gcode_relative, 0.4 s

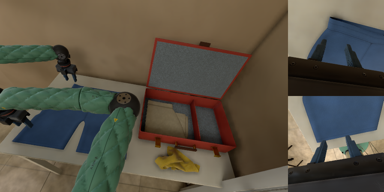R 496 285 140, 0 0 -100, 19 -98 0, 48. L 874 308 115, 0 0 -100, 19 -98 0, 48. Base. Camera 357 -303 799, 64 10 -76, 30 -95 12

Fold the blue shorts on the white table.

T1 G91 G1 X-12.0 Y38.4 Z-36.5
T2 G91 G1 X10.1 Y2.5 Z-27.7
